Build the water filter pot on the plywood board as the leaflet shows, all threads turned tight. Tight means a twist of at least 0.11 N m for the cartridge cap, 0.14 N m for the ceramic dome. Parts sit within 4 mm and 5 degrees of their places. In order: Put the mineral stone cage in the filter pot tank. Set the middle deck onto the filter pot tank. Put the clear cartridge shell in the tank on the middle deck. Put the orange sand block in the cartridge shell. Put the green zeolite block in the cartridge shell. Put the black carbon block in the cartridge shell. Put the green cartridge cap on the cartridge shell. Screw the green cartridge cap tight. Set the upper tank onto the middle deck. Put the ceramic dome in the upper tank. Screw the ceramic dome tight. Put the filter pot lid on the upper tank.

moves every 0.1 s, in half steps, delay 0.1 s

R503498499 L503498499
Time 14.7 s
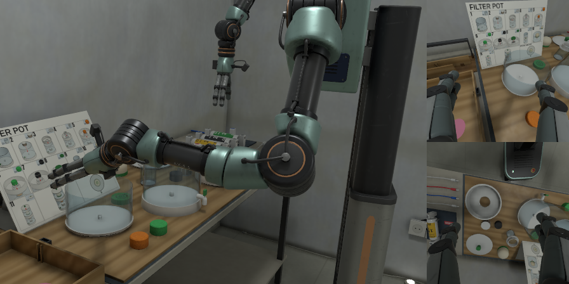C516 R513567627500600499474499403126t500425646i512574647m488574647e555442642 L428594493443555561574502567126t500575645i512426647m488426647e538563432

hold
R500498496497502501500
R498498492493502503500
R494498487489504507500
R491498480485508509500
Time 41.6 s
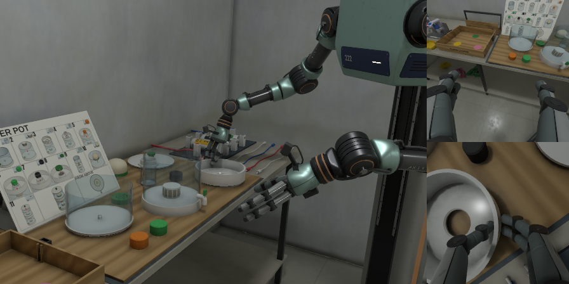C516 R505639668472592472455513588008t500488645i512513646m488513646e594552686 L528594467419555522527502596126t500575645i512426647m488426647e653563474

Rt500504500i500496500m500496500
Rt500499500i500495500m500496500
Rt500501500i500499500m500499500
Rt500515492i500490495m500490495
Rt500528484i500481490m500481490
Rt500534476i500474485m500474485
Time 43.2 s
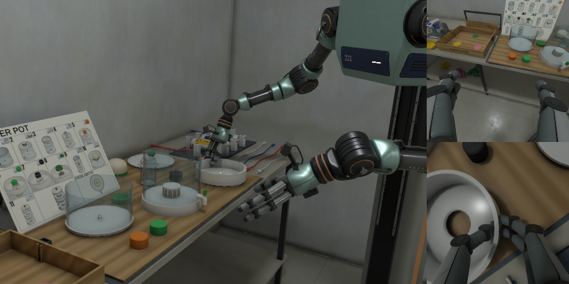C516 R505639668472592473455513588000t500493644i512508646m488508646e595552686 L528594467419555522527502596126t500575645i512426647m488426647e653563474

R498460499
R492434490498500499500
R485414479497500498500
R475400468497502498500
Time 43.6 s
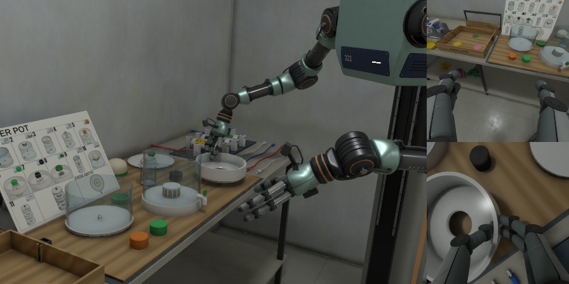C516 R504630667472592472455513589000t500492644i512507646m488508646e595548690 L528594468419555522527502596126t500575645i512426647m488426647e653563474

R470400461495504497500
R466398456494506499500
R464396455494506499500
R466400453496506500500
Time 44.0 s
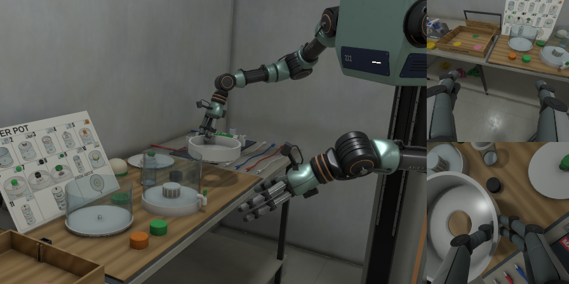C516 R497610659472591471458516589000t500492644i512507646m488508646e590540695 L528594467419555522527502596126t500575645i512426647m488426647e653563474

R464406447496506500500
R462424432496508500500
R458444416498510499500
R455462402500512500500
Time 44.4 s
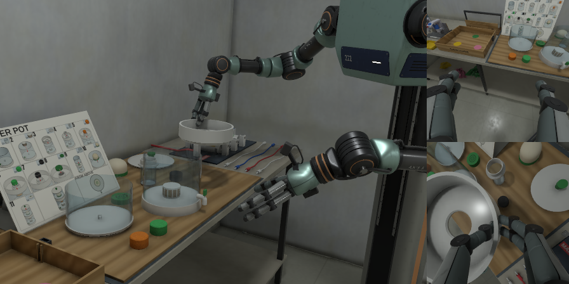C516 R488592645471591471464518591000t500492644i512507646m488508646e580544688 L528594468419555521527502596126t500575645i512426647m488426647e653563474

R453474396502512501500
R454482395502512501500
R457484398503512502500
R461484403503512502500
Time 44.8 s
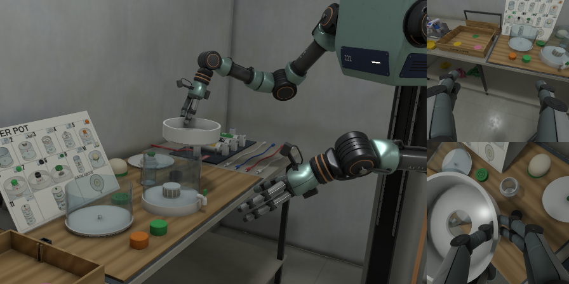C516 R479589627468591474471516594000t500492645i512507646m488508646e572557668 L528594467419555522527502596126t500575645i512426647m488426647e653563474

R464488410502512501500
R468492422502510501500
R475496438502506501500
R486506458502504501500
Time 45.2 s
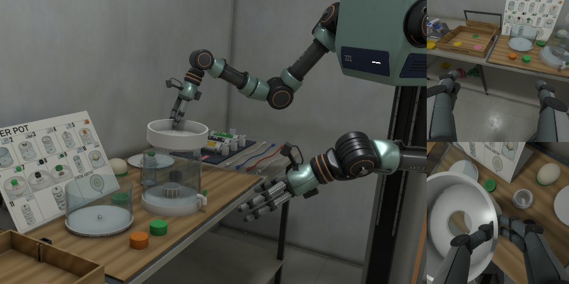C516 R471587609466592479478514597000t500492645i512507646m488508646e564561644 L528594467419555522527502596126t500575645i512426647m488426647e653562474

R494516480
R500514496t500532478m500474485
hold
hold
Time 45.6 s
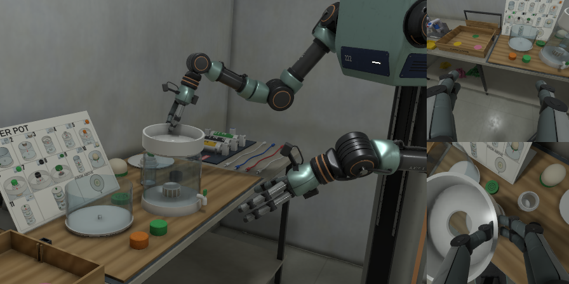C516 R469590605466592481479513597000t500492645i512507646m488508646e562562636 L528594467419555522527502596126t500575645i512426647m488426647e653562474

hold
hold
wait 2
R501498503
hold
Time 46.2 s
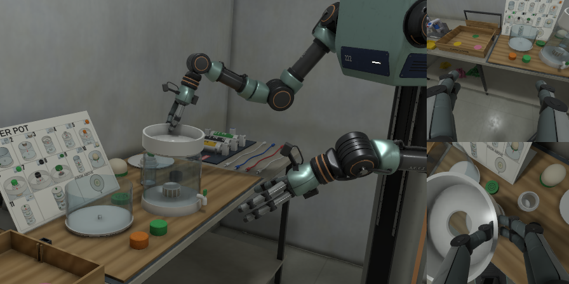C516 R469590605465592480479513597000t500492645i512507646m488508646e563562636 L528594467419555522527502596126t500575645i512426647m488426647e653562474

hold
hold
R501518503493500496500
R500536504488500493500
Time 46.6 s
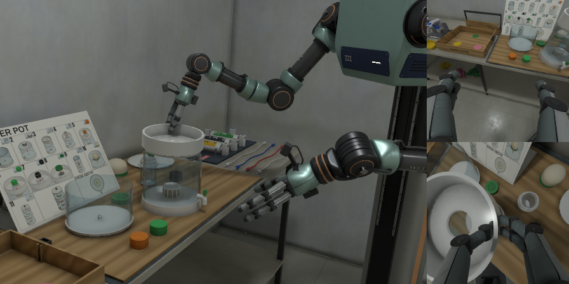C516 R469590605466592480479513597000t500492645i512507646m488508646e562562636 L528594467419555522527502596126t500575645i512426647m488426647e653562474

R500538504
R501528503
R502520501
R503516499
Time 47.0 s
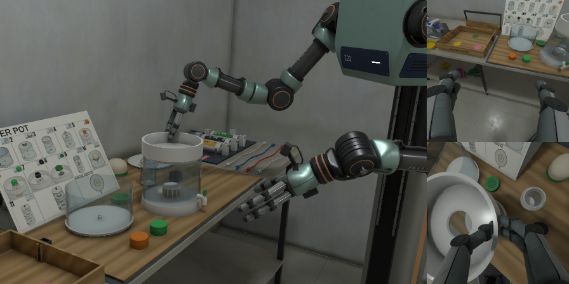C516 R469598606468592476479518596000t500492645i512507645m488508646e563562638 L528594467419555522527502596126t500575645i512426647m488426647e653562474

R503510499
hold
R503500502
hold
Rt500525484i500481490m500479489
Rt500509496i500493497m500493497
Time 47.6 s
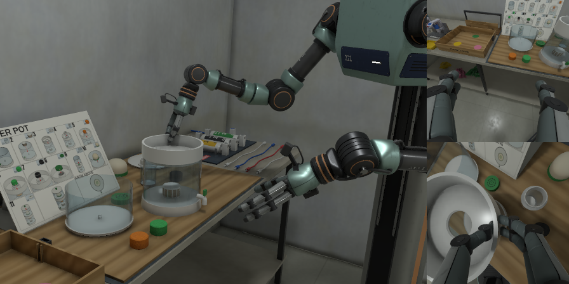C516 R469599605468592476479518596000t500492645i512507646m488508646e563562638 L528594467419555522527502596126t500575645i512426647m488426647e653562474

R502498501t500499500i500501500m500501500
Rt500498500i500502500m500502500
Rt500498500i500503500m500503500
R502496501t500497499i500504500m500504500
R502492501t500487500i500513501m500513501
R502480501t500479500i500520501m500520501
R501464506t500475500i500526500m500525500
